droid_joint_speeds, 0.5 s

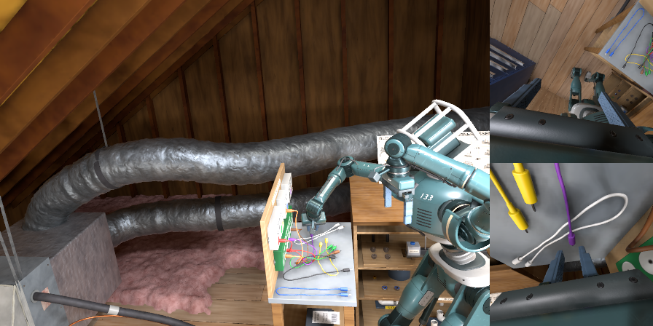R joints 87 65 -108 105 61 -98 -38, 407 -448 46, -8 -57 -82, 99 -14 0, 28. L joints 160 48 -118 98 -43 111 -132, 331 250 448, 0 0 -100, 0 -100 0, 110. Torso joints 377. Base. Camera 886 1316 1038, -10 -94 -32, -98 14 -11

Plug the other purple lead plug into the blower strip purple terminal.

[-0.04, -0.05, 0.00, -0.07, -0.01, 0.04, 0.00, 0.80, 0.00, 0.00, 0.00, 0.00, 0.00, 0.00, 0.00, 0.00, 0.000, 0.000, 0.000, 0.000]
